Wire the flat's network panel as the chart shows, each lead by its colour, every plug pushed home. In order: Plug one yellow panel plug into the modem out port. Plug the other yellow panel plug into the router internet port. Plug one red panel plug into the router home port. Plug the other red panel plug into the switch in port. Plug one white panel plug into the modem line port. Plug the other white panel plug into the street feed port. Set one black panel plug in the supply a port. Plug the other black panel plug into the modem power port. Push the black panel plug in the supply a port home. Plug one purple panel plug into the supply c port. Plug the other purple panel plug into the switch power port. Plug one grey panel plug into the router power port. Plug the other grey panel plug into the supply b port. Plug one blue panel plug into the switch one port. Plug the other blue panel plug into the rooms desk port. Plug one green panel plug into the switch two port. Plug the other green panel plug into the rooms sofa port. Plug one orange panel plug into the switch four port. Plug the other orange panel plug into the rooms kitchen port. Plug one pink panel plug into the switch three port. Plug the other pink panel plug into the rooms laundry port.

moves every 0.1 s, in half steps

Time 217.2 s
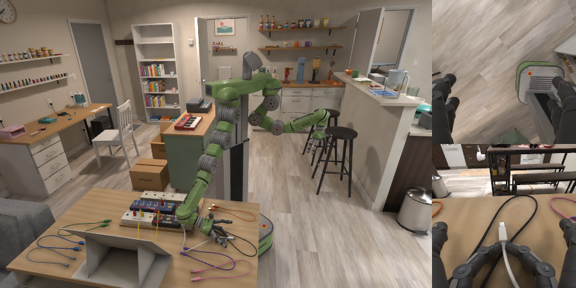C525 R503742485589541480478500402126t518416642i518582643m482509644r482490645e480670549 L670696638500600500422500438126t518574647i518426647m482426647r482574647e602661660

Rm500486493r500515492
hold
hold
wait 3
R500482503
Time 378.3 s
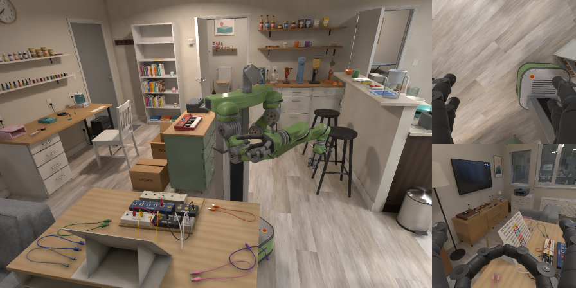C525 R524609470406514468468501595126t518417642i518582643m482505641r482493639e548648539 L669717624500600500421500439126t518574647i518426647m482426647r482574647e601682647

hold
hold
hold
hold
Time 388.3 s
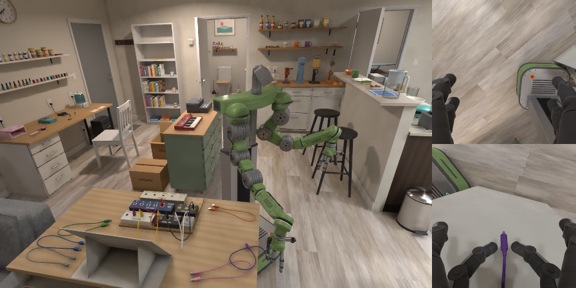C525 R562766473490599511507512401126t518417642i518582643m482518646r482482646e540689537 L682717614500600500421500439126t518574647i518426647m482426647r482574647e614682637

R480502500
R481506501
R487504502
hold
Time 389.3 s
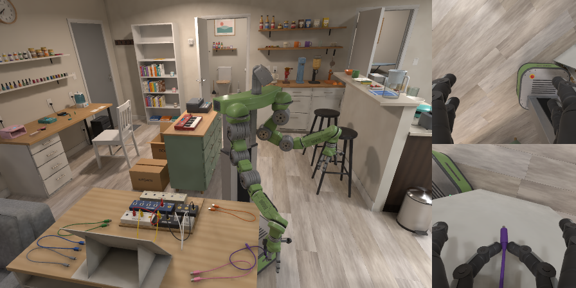C525 R558767473494599513507514401126t518417642i518582643m482510646r482490646e538689537 L682717614500600500421500439126t518574647i518426647m482426647r482574647e614682637

Rm500493498r500507498
Rm500489496r500511496
Rm500485493r500516493
Rm500481491r500520491
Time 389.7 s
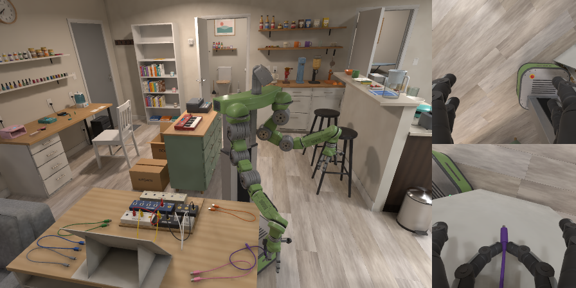C525 R558767473494599513507514401126t518417642i518582643m482509646r482491646e538689537 L682717614500600500421500439126t518574647i518426647m482426647r482574647e614682637

Rm500477488r500523488
Rm500475486r500524486
Rr500525486
hold
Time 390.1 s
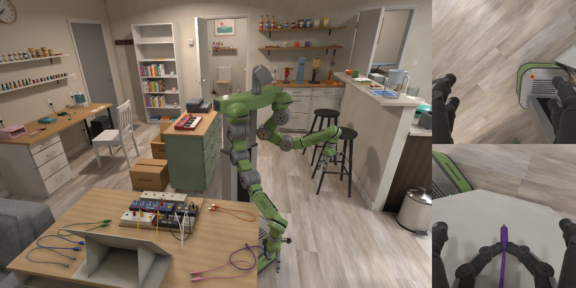C525 R558767473494599513507514401126t518417642i518582643m482508646r482492646e538689537 L682717614500600500421500439126t518574647i518426647m482426647r482574647e614682637

hold
Rm500485491r500514491
hold
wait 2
Rm500486492
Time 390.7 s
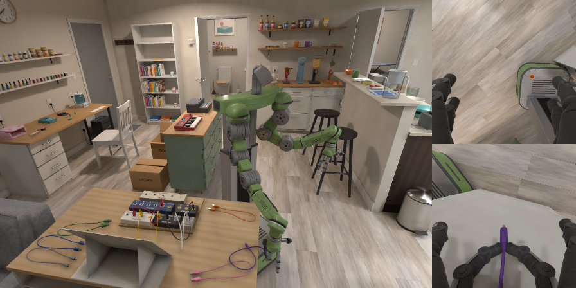C525 R558767473494599513507514401126t518417642i518582643m482508644r482491644e538689537 L682717614500600500421500439126t518574647i518426647m482426647r482574647e614682637

Rr500514492
hold
hold
hold
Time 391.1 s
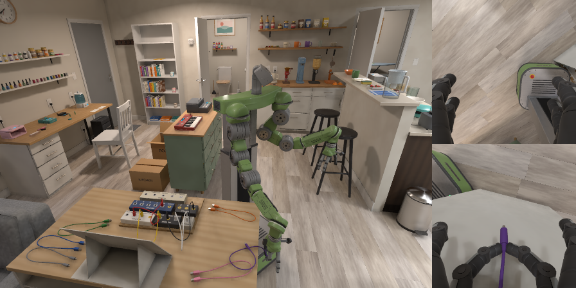C525 R558767473494599513507514401126t518417642i518582643m482508644r482491644e538689537 L682717614500600500421500439126t518574647i518426647m482426647r482574647e614682637

R498494501 L498494501
R498482501e502488499 L498482501e500482500
R500464500e502474499 L498466501e502466499
R500452500e502462499 L500454503e502456499
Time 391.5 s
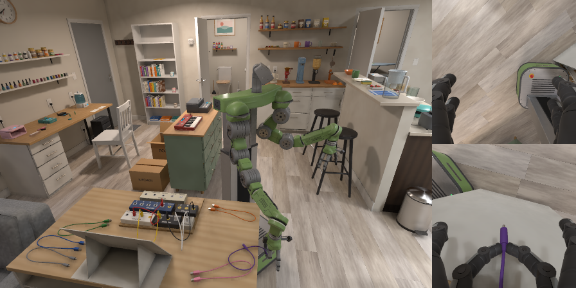C525 R558762473494599513507514401126t518417642i518582643m482508644r482491644e538687537 L682712613500600500421500439126t518574647i518426647m482426647r482574647e614678637

R500452503e502458499 L500452503e502454499
R500454503e502456499 L498454501e502454499
R500454503e500454497 L498456501e502456499
R498454501e500454497 L498456501e502456499
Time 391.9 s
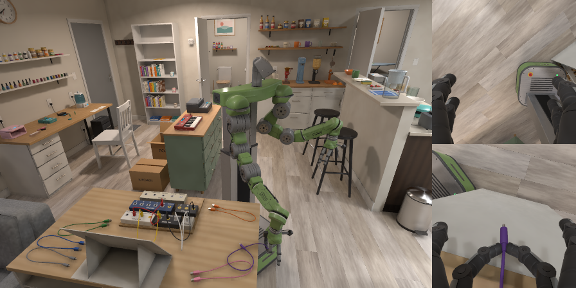C525 R558752473494599513507514401126t518417642i518582643m482508644r482491644e538678537 L682702614500600500421500439126t518574647i518426647m482426647r482574647e614669637

R498462501e500456497 L500462503e502462499
R498478501e502468496 L498476501e500476500
Le500492500
Re502496499 Le500500500
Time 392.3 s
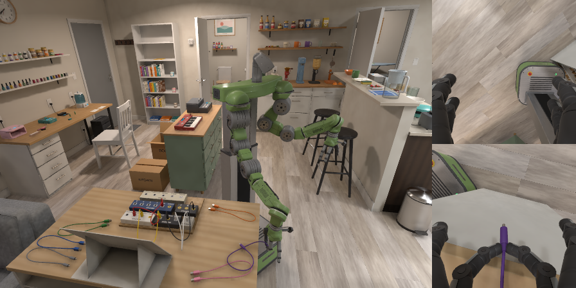C525 R558748473494599513507514401126t518417642i518582643m482508644r482491644e538671537 L682698613500600500421500439126t518574647i518426647m482426647r482574647e614663637

L500500503
hold
hold
R498486501 L498498501
R498470501
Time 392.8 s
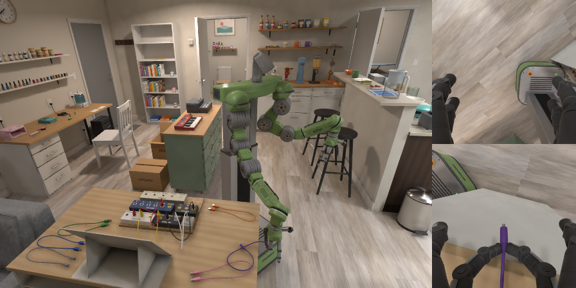C525 R558748473494599513507514401126t518417642i518582643m482508644r482491644e538671537 L682698614500600500421500439126t518574647i518426647m482426647r482574647e614664637

R500448503
R500430503
R497410502
R492394503501498502500
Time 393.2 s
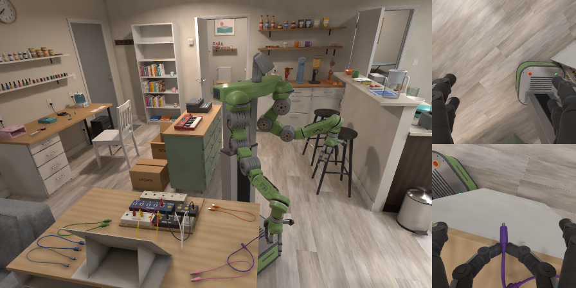C525 R558734473494599513507513401126t518417642i518582643m482508644r482491644e537667538 L682698613500600500421500439126t518574647i518426647m482426647r482574647e614664637

R476394507495484503500e493468515
R453404514489464508500e485490538
R430420523485450510500e476508556
R414426525484446512500e471514560
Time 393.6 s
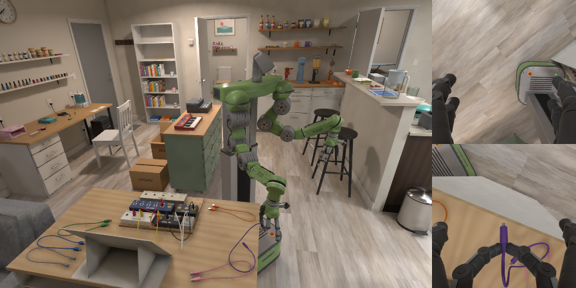C525 R549715475488599503527507404126t518417642i518582643m482508644r482491644e534664546 L682699613500600500421500439126t518574647i518426647m482426647r482574647e614664637

R404432524485448513500
R399436523485450513500
R396442523487452512500
R393446522487452512500
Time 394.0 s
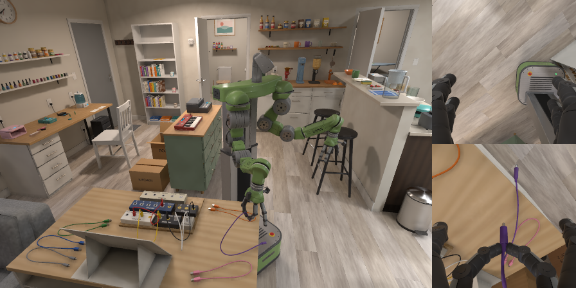C525 R529702479483598486559499419126t518417642i518582643m482508644r482491644e528668558 L682698614500600500421500439126t518574647i518426647m482426647r482574647e614664637

R390450522487452512500
R387454522485452510500
R386458523484452512500
R385462521482450513500
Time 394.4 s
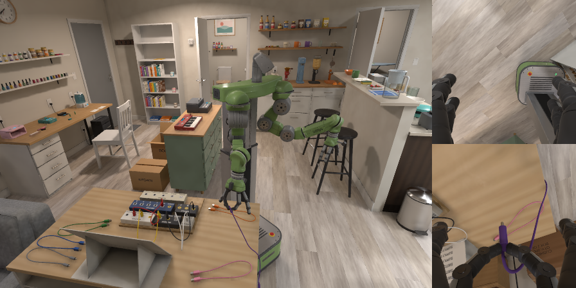C525 R507692482484594470583496444126t518417642i518582643m482508644r482491643e523673567 L682698614500600500421500439126t518574647i518426647m482426647r482574647e614664637

R392466521483450514500
R401472519485452513500
R417480518487460509500
R432486514490468507500
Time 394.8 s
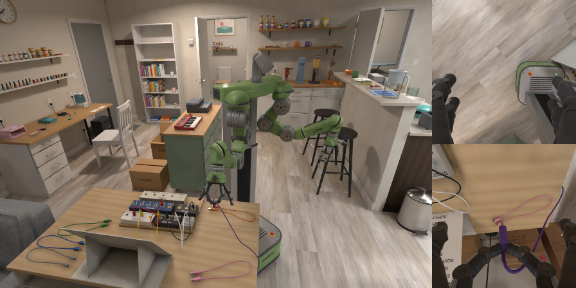C525 R487686486490589455597498475126t518417642i518582643m482508644r482491643e519677570 L682698614500600500421500439126t518574647i518426647m482426647r482574647e614664636

R448490510495480506500
R461492508
R476494505
hold
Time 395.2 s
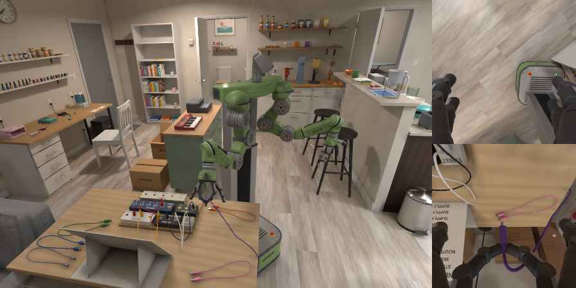C525 R479684487492587452599500484126t518417642i518582643m482508644r482491643e516677568 L682698613500600500421500439126t518574647i518426647m482426647r482574647e614664637

hold
R500498503
hold
hold
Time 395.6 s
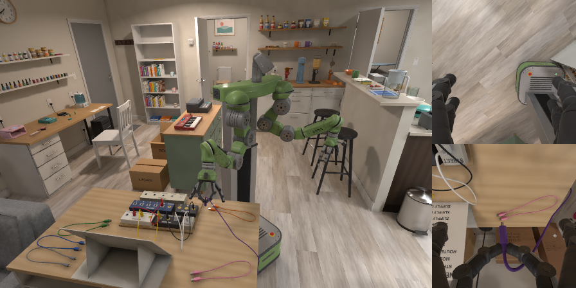C525 R478684487491587452599501484126t518417642i518582643m482508644r482491643e516677568 L682698614500600500421500439126t518574647i518426647m482426647r482574647e614664637

Re498512497
hold
hold
R501488502
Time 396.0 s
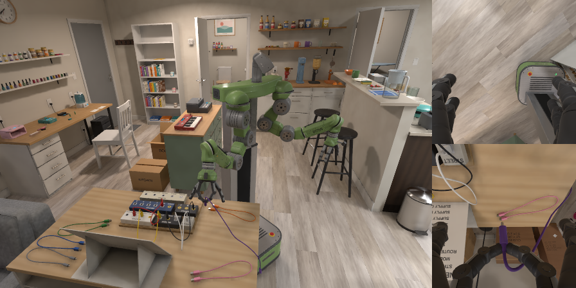C525 R478684487491587452599501484126t518417642i518582643m482508644r482491643e516677568 L682698613500600500421500439126t518574647i518426647m482426647r482574647e614664637

R501478502e493496490 Le500498500
R498482501
hold
hold
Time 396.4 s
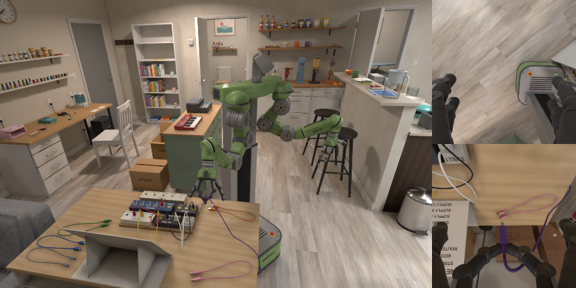C525 R478682487491587452599501483126t518417642i518582643m482508644r482491643e515677566 L682698614500600500421500439126t518574647i518426647m482426647r482574647e614663637

hold
hold
hold
B493500500
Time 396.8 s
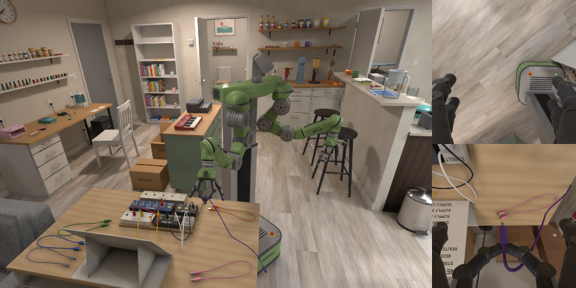C525 R478682487491587452599501484126t518417642i518582643m482508644r482491643e515677566 L682698614500600500421500439126t518574647i518426647m482426647r482574647e614663637

B481499500
B467499500
B457499500
B448498500
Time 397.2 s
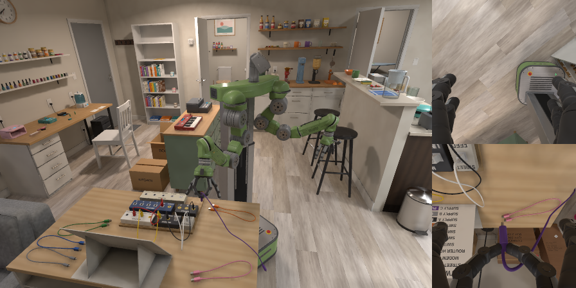C525 R472682495491587452599501483126t518417642i518582643m482508644r482491643e508677576 L675699622500600501421500439126t518574647i518426647m482426647r482574647e606663646

B440498501
B435498501
B434498500
B435497500
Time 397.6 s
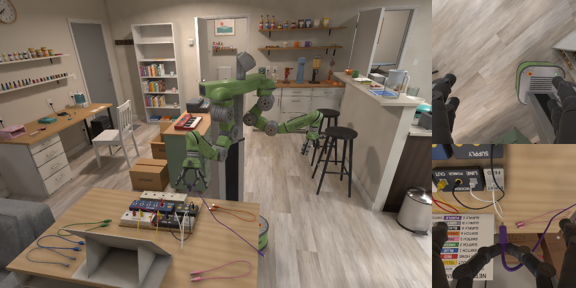C525 R455682516492587452599501484126t518417642i518582643m482508644r482491643e491677595 L658698643500600500421500439126t518574647i518426647m482426647r482574647e590663665

B437497500
B441498501
B449498500
B459499500
